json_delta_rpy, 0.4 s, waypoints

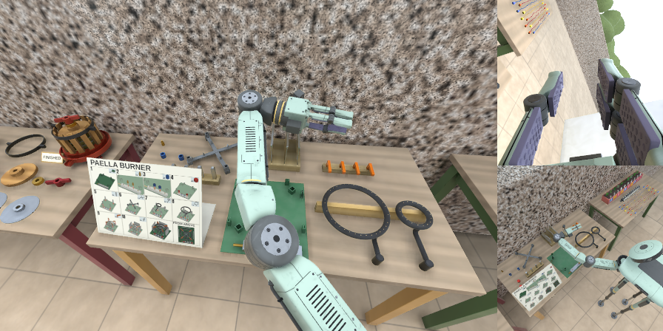R 749 97 441, -16 -99 -6, -32 -1 95, 34. Base. Camera 250 257 785, 69 12 -72, 14 -99 -3

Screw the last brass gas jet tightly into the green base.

{"arm": {"position": {"x": 69.5, "y": -97.9, "z": -178.8}, "rotation": {"roll": 46.9, "pitch": 26.3, "yaw": 22.2}}, "base": {"forward": 0.0, "left": -0.1, "turn_left": 0.0}}
